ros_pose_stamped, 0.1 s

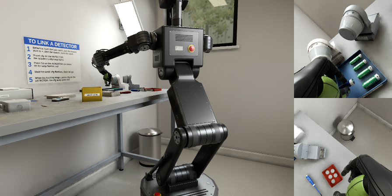R 433 -77 1135, -34 69 -63, 61 -35 -71, 25, tips 15 19 124, 15 74 125, 6 43 74, -10 40 67, -21 39 59. L 590 354 902, 0 1 -100, -60 80 1, 1, tips 15 -34 124, 16 -57 125, 7 -44 67, -10 -40 59, -21 -39 53. Base. Camera -1169 640 988, 93 -34 -12, -34 -94 -1
right_pose: {position: {x: 0.4333, y: -0.0769, z: 1.1346}, orientation: {x: -0.822, y: -0.376, z: 0.011, w: 0.428}}
right_gripper: {position: 0.0246}
right_thumb: {thumb_x: 0.0149, thumb_y: 0.0191, thumb_z: 0.1239}
right_index: {index_x: 0.0151, index_y: 0.0742, index_z: 0.1253}
right_middle: {middle_x: 0.0062, middle_y: 0.0432, middle_z: 0.0744}
right_ring: {ring_x: -0.0100, ring_y: 0.0401, ring_z: 0.0665}
right_little: {little_x: -0.0210, little_y: 0.0390, little_z: 0.0594}
left_pose: {position: {x: 0.5905, y: 0.3543, z: 0.9018}, orientation: {x: -0.317, y: 0.948, z: 0.004, w: 0.001}}
left_gripper: {position: 0.0014}
left_thumb: {thumb_x: 0.0147, thumb_y: -0.0341, thumb_z: 0.1238}
left_index: {index_x: 0.0159, index_y: -0.0568, index_z: 0.1253}
left_middle: {middle_x: 0.0067, middle_y: -0.0443, middle_z: 0.0666}
left_ring: {ring_x: -0.0099, ring_y: -0.0400, ring_z: 0.0586}
left_little: {little_x: -0.0211, little_y: -0.0392, little_z: 0.0533}
base: {forward: 0.0000, left: 0.0000, turn_left: 0.000}

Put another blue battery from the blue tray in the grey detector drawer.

right_pose: {position: {x: 0.4335, y: -0.0768, z: 1.1344}, orientation: {x: -0.822, y: -0.376, z: 0.011, w: 0.427}}
right_thumb: {thumb_x: 0.0151, thumb_y: 0.0198, thumb_z: 0.1239}
right_index: {index_x: 0.0151, index_y: 0.0742, index_z: 0.1252}
right_middle: {middle_x: 0.0061, middle_y: 0.0432, middle_z: 0.0745}
right_ring: {ring_x: -0.0100, ring_y: 0.0402, ring_z: 0.0667}
right_little: {little_x: -0.0215, little_y: 0.0390, little_z: 0.0590}
left_pose: {position: {x: 0.5898, y: 0.3541, z: 0.9053}, orientation: {x: -0.317, y: 0.948, z: 0.004, w: 0.001}}
left_gripper: {position: 0.0000}
left_thumb: {thumb_x: 0.0162, thumb_y: -0.0498, thumb_z: 0.1184}
left_index: {index_x: 0.0183, index_y: -0.0416, index_z: 0.1195}
left_middle: {middle_x: 0.0067, middle_y: -0.0443, middle_z: 0.0636}
left_ring: {ring_x: -0.0095, ring_y: -0.0409, ring_z: 0.0571}
left_little: {little_x: -0.0211, little_y: -0.0402, little_z: 0.0513}
